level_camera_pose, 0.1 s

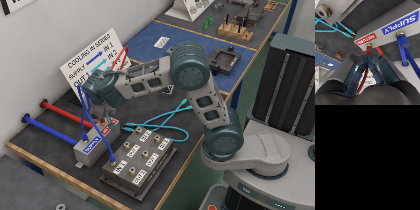R -201 833 852, -12 87 48, -94 -26 23, 0, tips 0 -7 159, 9 0 160, 0 12 156, -12 0 156. Base. Camera 1833, 0 69 73, 100 0 0
R450708463488587548406474523000t500500500i500500500m500500500r500500500 B500500500

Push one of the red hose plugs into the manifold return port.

R450709463488587548406474523000t500536470i449500450m500459462r542500461
